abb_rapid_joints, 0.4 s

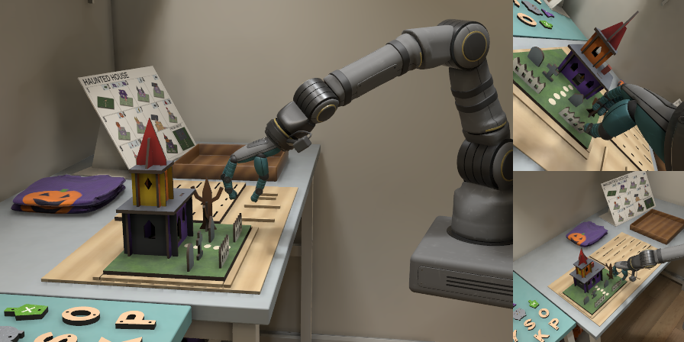R joints -59 17 -12 97 -36 33 56, 450 353 98, 13 2 -99, 95 30 13, 27, tips 13 20 104, 18 59 105, 3 59 105. Torso joints 401. Base. Camera -58 1367 415, 42 -88 -23, -90 -43 -1
MoveAbsJ [-58.9,17.1,-12.2,96.6,-36.0,32.7,55.7], vmax, fine, tool0;
g_MoveTo 26.6;
Set_thumb [12.6,20.0,104.4];
Set_index [18.2,59.2,105.4];
Set_middle [3.3,59.2,105.4];
Set_torso [401.0];
Set_base [0.0,0.0,0.0];

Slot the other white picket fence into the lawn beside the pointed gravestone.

MoveAbsJ [-54.2,4.3,-8.7,97.2,-23.8,46.5,40.8], vmax, fine, tool0;
g_MoveTo 75.4;
Set_thumb [12.6,-5.4,104.6];
Set_index [18.2,83.9,105.4];
Set_middle [3.3,84.7,105.5];
Set_base [0.0,-0.1,0.0];
